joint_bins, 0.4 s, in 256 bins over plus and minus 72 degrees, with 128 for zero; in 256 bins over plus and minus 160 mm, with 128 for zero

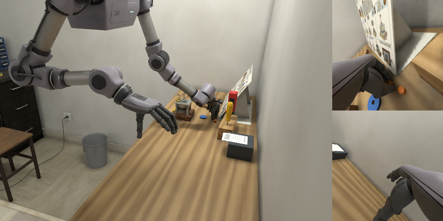R joints -40 8 138 0 -40 0, 323 -291 287, 35 -8 -93, 93 13 34, 96, tips 15 -12 123, 26 105 124, 5 106 125, -16 106 122, -40 102 103. L joints 10 9 45 -36 -50 96, 427 459 15, 0 0 -100, -26 -97 0, 11, tips 15 -33 125, 21 -59 126, 5 -59 125, -11 -40 66, -27 -38 60. Torso joints 698. Base. Camera 544 -918 658, -27 87 -41, 95 31 3

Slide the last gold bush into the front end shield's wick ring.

128 128 128 128 128 128 255 128 128 128 128 128 128 128 128 128 128 128 128 128 128 128 128 128 130 129 127 127 0 128 125 127 128 130 127 128 131 127 128 129 125 128 128 126 128 128 128 128
